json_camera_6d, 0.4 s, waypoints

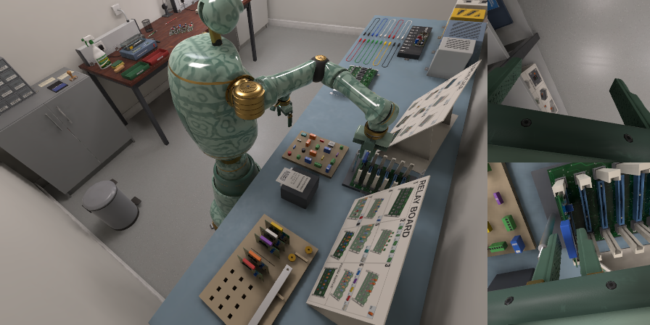R 456 -24 908, 15 63 76, 82 35 -45, 21. L 244 -259 1457, 15 63 77, -42 -66 62, 110. Base. Camera 1697, -15 -62 -77
{"right": {"position": [0.456, -0.024, 0.908], "rotation": [0.548, -0.697, 0.463, 0.822, 0.348, -0.451], "gripper": 0.021}, "left": {"position": [0.244, -0.259, 1.457], "rotation": [-0.895, 0.415, -0.164, -0.421, -0.661, 0.621], "gripper": 0.110}, "base": [0.000, 0.000, 0.000]}

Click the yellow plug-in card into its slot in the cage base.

{"right": {"position": [0.445, -0.045, 0.875], "rotation": [0.611, -0.667, 0.427, 0.777, 0.401, -0.485], "gripper": 0.021}, "left": {"position": [0.244, -0.259, 1.457], "rotation": [-0.895, 0.416, -0.164, -0.421, -0.661, 0.621], "gripper": 0.110}, "base": [0.000, 0.000, 0.000]}
